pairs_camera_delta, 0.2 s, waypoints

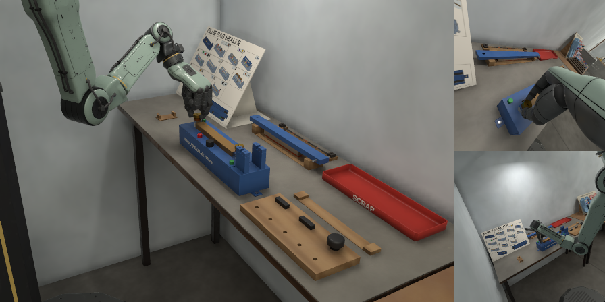R -93 -119 1540, -1 90 44, 87 23 -44, 8, tips 18 37 148, 21 74 150, 8 54 76, -13 52 67. Base. Camera 671, 2 -90 -43

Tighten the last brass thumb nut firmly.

position x=+1 y=+0 z=+0 rotation rx=-0.3 ry=+0.8 rz=+0.9 grip=+1 thumb thumb_x=+0 thumb_y=+0 thumb_z=+0 index index_x=+0 index_y=+1 index_z=+0 middle middle_x=+0 middle_y=+0 middle_z=+0 ring ring_x=+0 ring_y=+0 ring_z=+0 | base forward=+0 left=+0 turn_left=+0.0
